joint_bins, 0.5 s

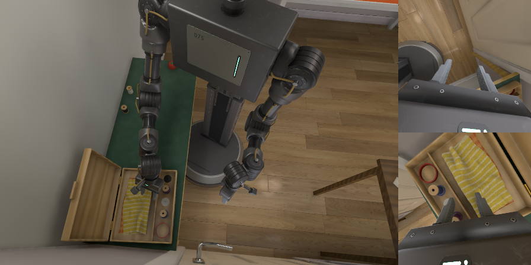R joints 22 0 -35 81 -8 -78 37, 575 -56 97, 40 5 -91, 11 -99 0, 48. L joints -2 -6 11 114 -47 -103 113, 405 258 108, 18 11 -98, 97 -18 16, 60. Torso joints 906. Base. Camera 639 200 1155, -38 -18 -91, -49 87 3

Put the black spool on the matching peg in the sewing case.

87 154 162 185 138 102 134 111 128 128 128 128 128 128 128 138 128 128 128 128
